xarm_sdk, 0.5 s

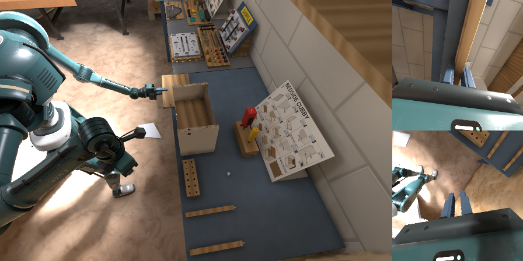R 313 -492 1163, -1 0 -100, 48 -88 0, 14. L 598 111 828, 96 -28 0, 0 0 100, 16. Base. Camera 429 -762 1712, 22 49 -85, 92 -40 1
right.set_servo_cartesian([313.0, -492.4, 1162.5, -179.8, 0.4, 28.7])
right.set_gripper_position(110)
left.set_servo_cartesian([597.6, 111.3, 828.0, 89.9, 0.1, 73.8])
left.set_gripper_position(123)
base.move(0.0, 0.0, 0.0)

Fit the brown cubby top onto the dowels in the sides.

right.set_servo_cartesian([312.8, -492.4, 1162.8, -179.9, 0.4, 28.7])
left.set_servo_cartesian([591.8, 112.2, 849.6, 89.8, 0.1, 73.9])
left.set_gripper_position(0)
base.move(0.2, 0.1, 0.0)
